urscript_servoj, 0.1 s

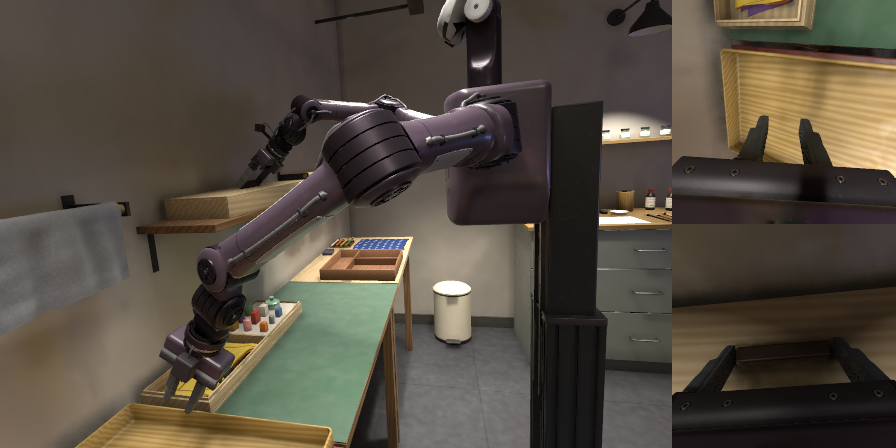R joints 115 31 -105 81 -60 -15 -41, 725 -148 470, 74 0 -67, 0 -100 0, 110. L joints 83 63 -114 81 -32 -9 17, 602 415 125, 49 0 -87, -87 0 -49, 34. Torso joints 804. Base. Camera 147 925 519, 27 -95 -17, -96 -26 -7
servoj([2.0142, 0.5356, -1.8347, 1.4104, -1.0494, -0.2578, -0.7168]) # right
rq_move(1) # right
servoj([1.4505, 1.0984, -1.9851, 1.4188, -0.5556, -0.1497, 0.3053]) # left
rq_move(175) # left
set_torso([0.804])
set_base([0.000, 0.000, 0.0000])

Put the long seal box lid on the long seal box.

servoj([2.0136, 0.5300, -1.8376, 1.4093, -1.0479, -0.2617, -0.7228]) # right
rq_move(94) # right
set_base([0.000, 0.000, -0.0001])
